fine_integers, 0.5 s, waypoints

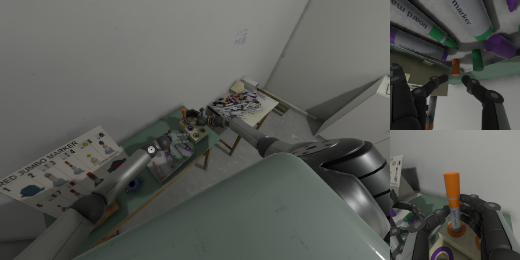R 663 -224 140, 68 73 -11, 73 -68 1, 15, tips 0 -17 144, 23 16 146, 0 16 146, -23 16 146. L 608 -108 59, 55 -35 -75, 54 84 1, 26, tips 0 22 145, 23 -100 131, 0 -21 146, -23 -100 131. Base. Camera 120 -33 806, 52 -25 -82, -43 -90 0
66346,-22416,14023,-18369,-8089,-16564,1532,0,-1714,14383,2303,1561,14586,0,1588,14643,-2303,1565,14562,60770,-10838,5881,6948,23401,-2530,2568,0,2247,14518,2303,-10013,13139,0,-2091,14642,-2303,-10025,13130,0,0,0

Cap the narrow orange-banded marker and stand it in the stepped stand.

66351,-22437,12803,-18368,-8091,-16563,58,0,738,13193,2303,29,13955,0,300,14206,-2303,-18,13874,61135,-10982,4689,6973,23500,-2510,2586,0,2236,14527,2303,-10395,12757,0,-2129,14652,-2303,-10306,12947,7,-14,0
